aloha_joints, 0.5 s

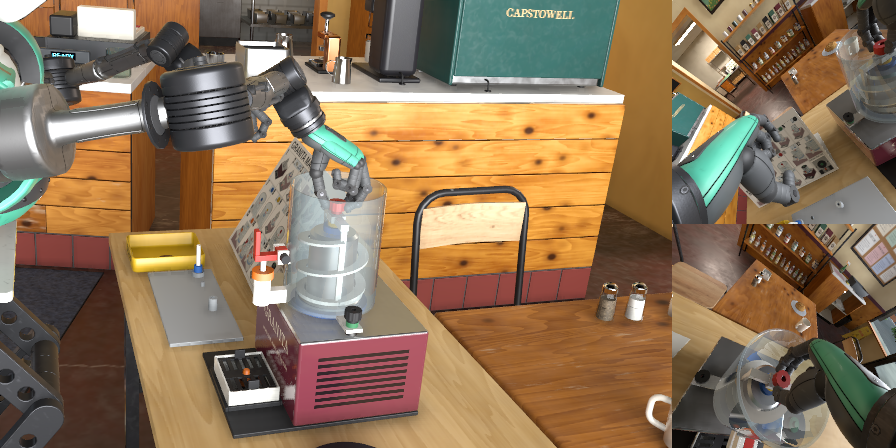R joints 108 24 -103 92 -113 77 -97, 558 -35 340, -1 0 -100, 98 -19 -1, 20, tips 15 31 124, 25 65 125, 7 67 125, -10 40 63, -21 39 57. L joints 47 65 -32 133 50 -86 52, 453 223 359, 13 -1 -99, -99 0 -13, 30, tips 16 -16 107, 16 -78 107, 6 -43 75, -10 -40 66, -21 -39 60. Torso joints 335. Base. Camera 117 -1238 790, 32 88 -36, 95 -32 8
[0.815, 1.135, -0.567, 2.315, 0.874, -1.493, 0.903, 0.31, 0.016, -0.016, 0.107, 0.016, -0.078, 0.107, 0.006, -0.043, 0.075, -0.010, -0.040, 0.066, -0.021, -0.039, 0.060, 1.883, 0.427, -1.790, 1.610, -1.967, 1.341, -1.693, 0.21, 0.015, 0.031, 0.124, 0.025, 0.065, 0.125, 0.007, 0.067, 0.125, -0.010, 0.040, 0.063, -0.021, 0.039, 0.057, 0.335, 0.000, 0.000, 0.000]

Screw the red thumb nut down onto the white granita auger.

[0.818, 1.132, -0.567, 2.319, 0.873, -1.498, 0.906, 0.32, 0.016, -0.016, 0.107, 0.016, -0.078, 0.107, 0.007, -0.044, 0.074, -0.010, -0.040, 0.066, -0.021, -0.039, 0.059, 1.823, 0.024, -1.785, 1.048, -1.800, 1.911, -0.939, 0.05, 0.017, 0.045, 0.119, 0.023, 0.058, 0.124, 0.006, 0.062, 0.123, -0.010, 0.040, 0.058, -0.021, 0.040, 0.053, 0.335, 0.000, 0.000, 0.000]
